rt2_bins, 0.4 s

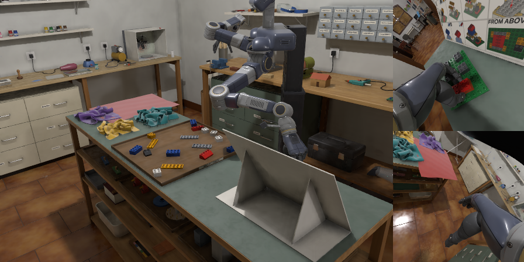R 303 -498 311, 0 0 -100, 100 0 0, 96, tips 15 -12 123, 21 106 124, 4 106 125, -13 107 122, -28 104 102. L -29 668 35, 0 0 -100, 39 -92 0, 26, tips 14 -26 124, 24 -66 125, 6 -67 125, -10 -43 56, -22 -42 51. Base. Camera 171 1853 707, 14 -91 -39, -99 -13 -5

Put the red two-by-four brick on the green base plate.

0 128 128 128 128 128 128 0 128 128 128 128 128 128 128 128 128 128 128 128 128 128 128 129 127 128 128 128 128 226 128 128 128 128 128 128 128 128 128 128 128 128 128 128 128 128 128 128
